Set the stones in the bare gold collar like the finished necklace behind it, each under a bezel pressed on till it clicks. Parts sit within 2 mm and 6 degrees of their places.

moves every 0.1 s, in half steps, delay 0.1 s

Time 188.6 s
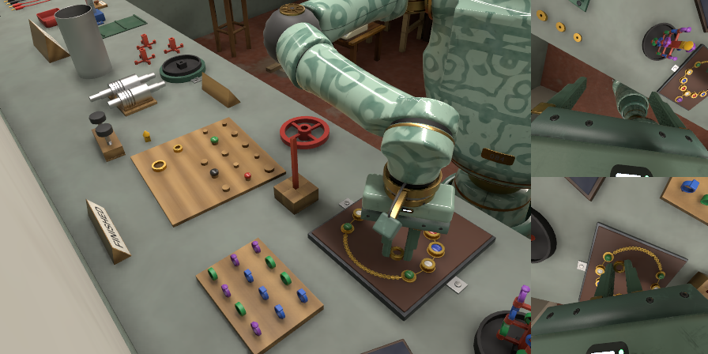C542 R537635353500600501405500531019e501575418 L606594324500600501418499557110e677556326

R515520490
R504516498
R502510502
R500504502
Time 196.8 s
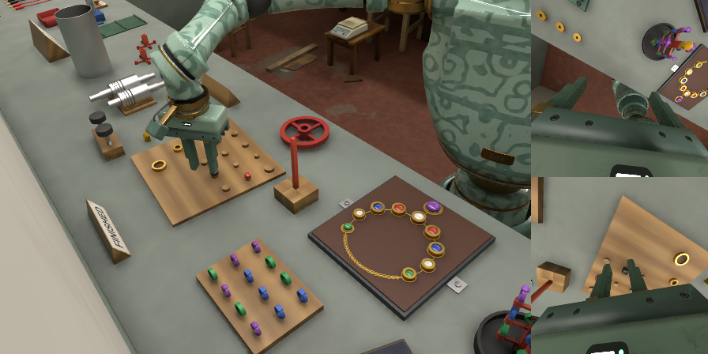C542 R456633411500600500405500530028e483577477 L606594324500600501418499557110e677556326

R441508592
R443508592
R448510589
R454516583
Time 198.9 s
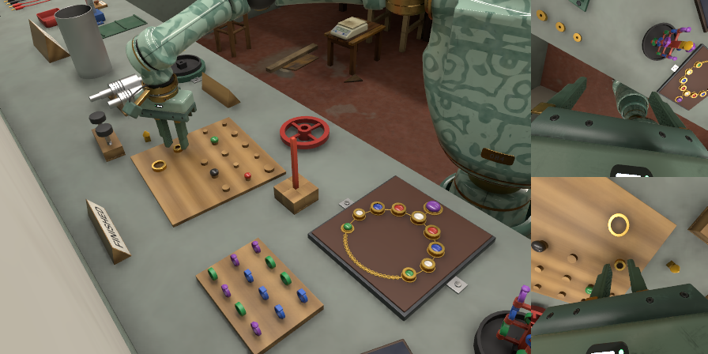C542 R437644442500600500405500530028e486579494 L606594324500600501418499557110e677556326

hold
R502502502
hold
hold
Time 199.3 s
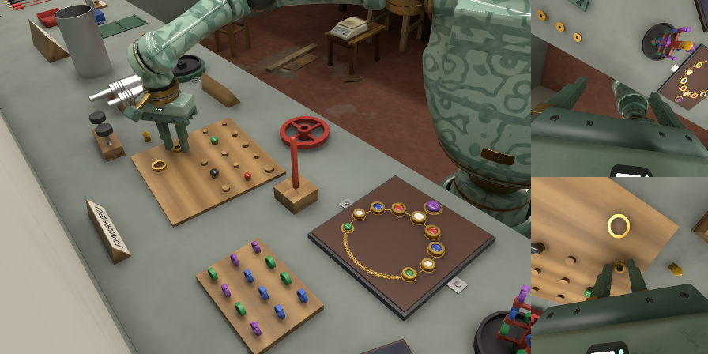C542 R437646442500600500405500530028e486580494 L606594324500600501418499557110e677556326

R500498500
R500498500500498500472
hold
R500498500500500500500
hold
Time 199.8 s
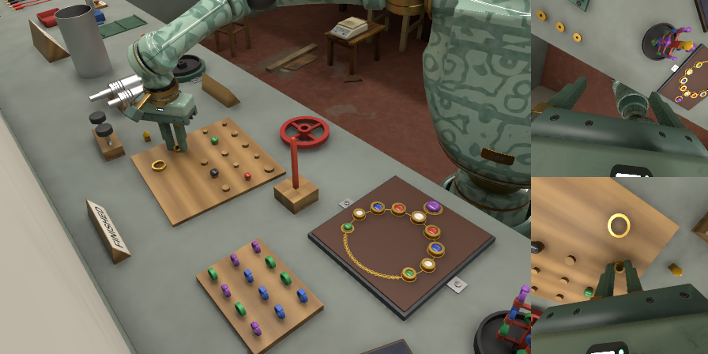C542 R437645442500600500404500529019e486580494 L606594324500600501418499557110e677556326

hold
R502488502
R502474500
R507458489
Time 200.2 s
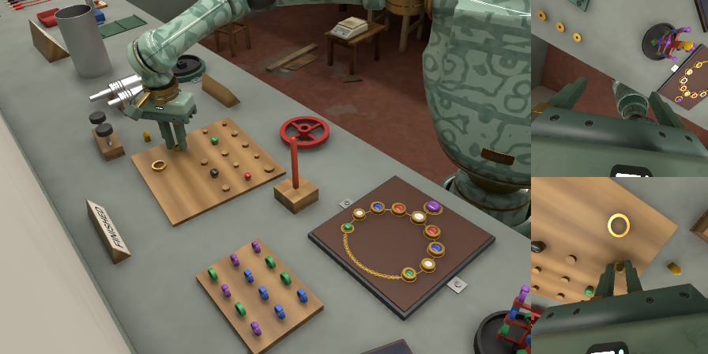C542 R437643442500600500404500530019e486579494 L606594324500600501418499557110e677556326

R515448472
R530446447
R540450428
R548460417
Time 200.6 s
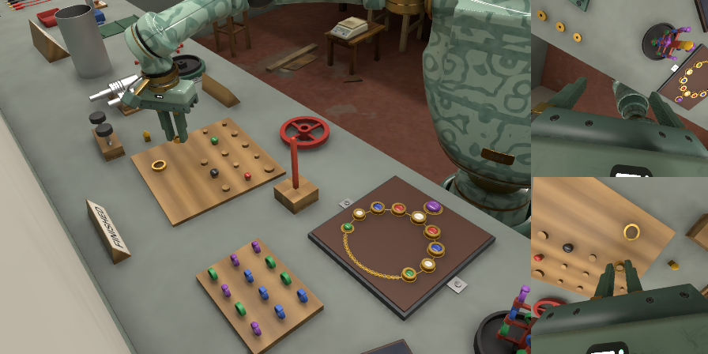C542 R441633434500600500404500530019e486578492 L606594324500600501418499557110e677556326

R550468415
R556476416e488488448
R560480416
R564484419
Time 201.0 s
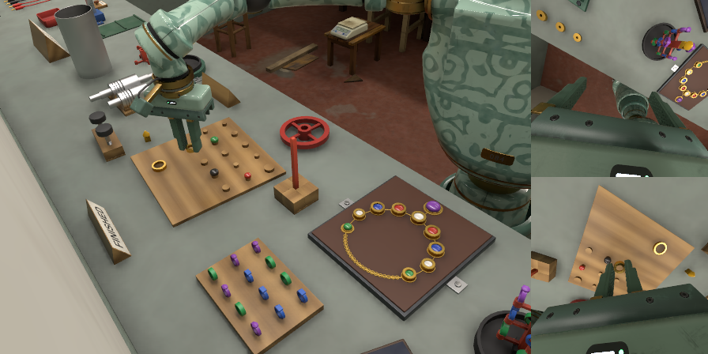C542 R452627416500600500404500530019e483576483 L606594324500600501418499557110e677556326

R567488421
R573492426
R578496432
R584500437
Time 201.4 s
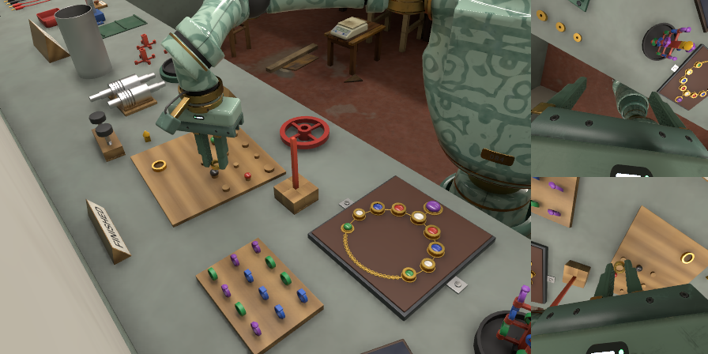C542 R469625398500600500405499530019e482575469 L606594324500600501418499557110e677556326

R587502442
R590504448
R594506454
R595508461
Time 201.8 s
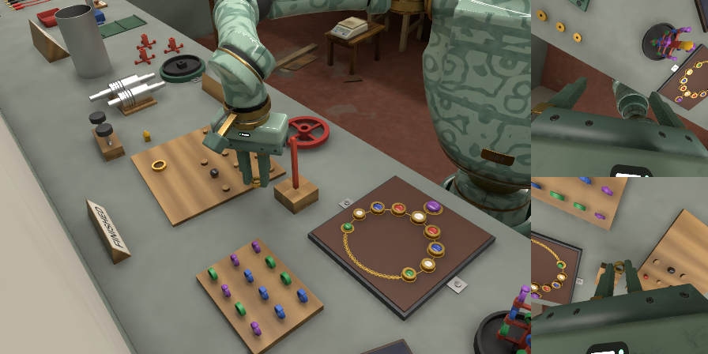C542 R486626388499600500404499530019e483574461 L606594324500600501418499557110e677556326

R597512465
R596516469
R596520473
R589526476
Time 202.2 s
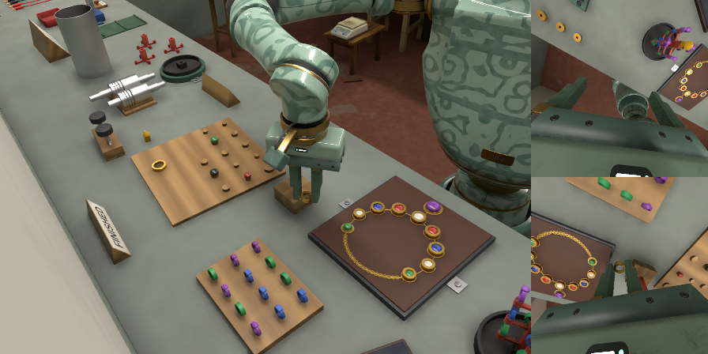C542 R506629380500600500404499530019e484574450 L606594324500600501418499557110e677556326

R577534481
R550534488
R523532495
R508524499
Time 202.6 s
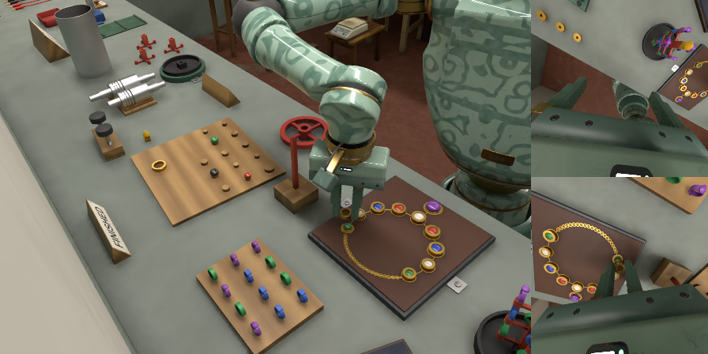C542 R520636377500600500404500530019e487576441 L606594324500600501418499557110e677556326

R502514500500498500500
R500506502
R500502502
hold
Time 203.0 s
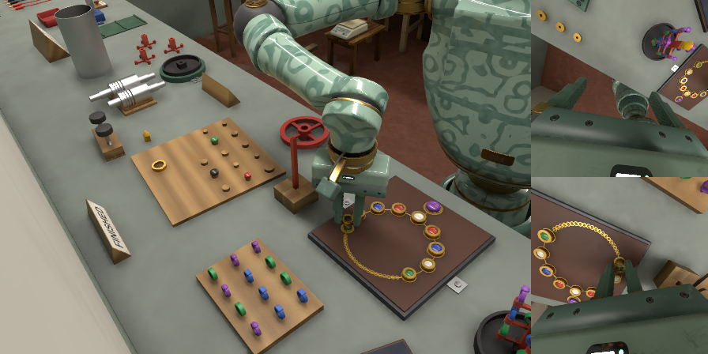C542 R520639377500600500404500529019e488579441 L606594324500600501418499557110e677556326

hold
R502508502
R504514502
R502516502
R500514502
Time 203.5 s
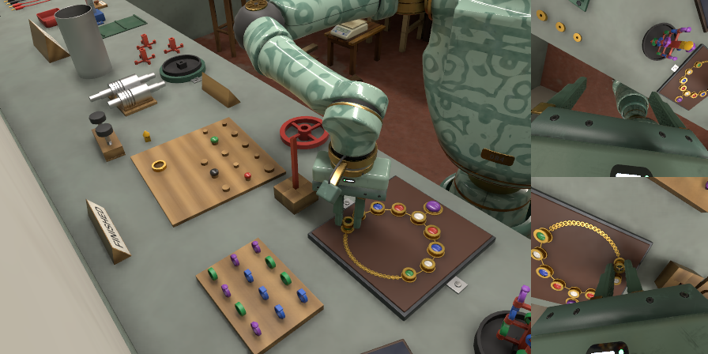C542 R521641377500600500404500529019e488580441 L606594324500600501418499557110e677556326

R500514502
R500514500
R502516502
R502520502
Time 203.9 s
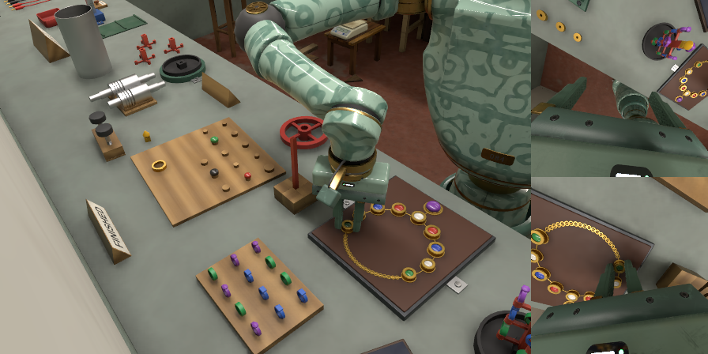C542 R521643377500600500404500529019e488581441 L606594324500600501418499557110e677556326

R502522502
R502522502
hold
hold
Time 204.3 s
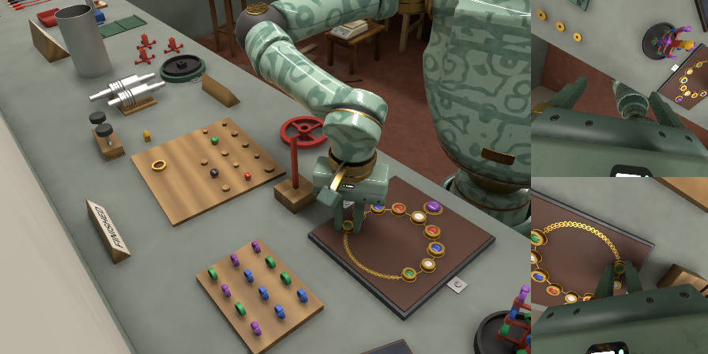C542 R521644377500600500404500529019e488582441 L606594324500600501418499557110e677556326

hold
R502510502
R502504502
R502500502
R502496502
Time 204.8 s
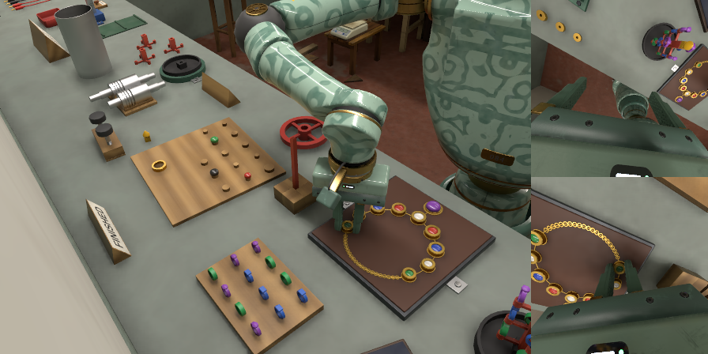C542 R521644377500600500404500529019e488582441 L606595324500600501418499557110e677556326

hold
hold
R502498502500500500500
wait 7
R500498502500500500519
hold
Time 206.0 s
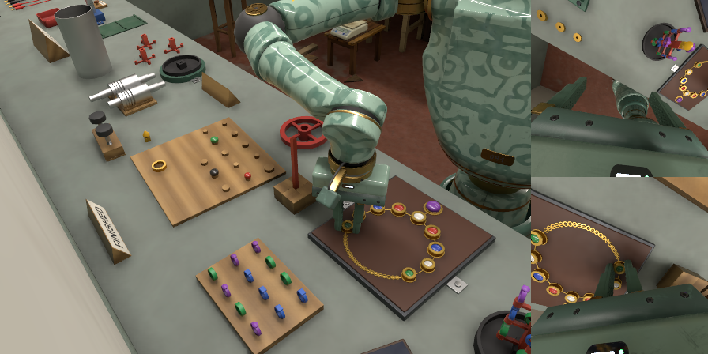C542 R521644377500600500404500529019e488582441 L606594324500600501418499557110e677556326

hold
hold
R502496500
R502486500
R500470502
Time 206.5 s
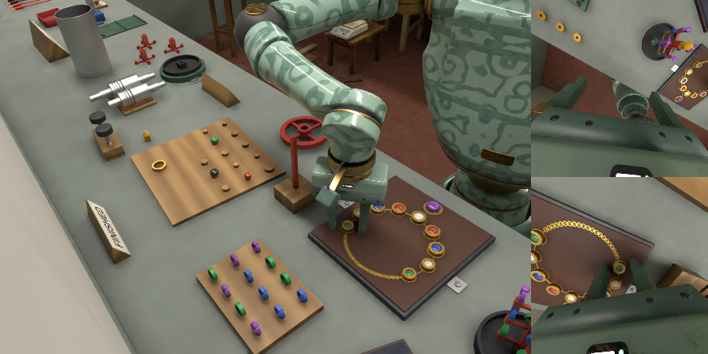C542 R521643377500600500404500529038e488581441 L606594324500600501418499557110e677556326

R496450504
R485436506500498500500
R464422512500496500500
R444418518500494500500
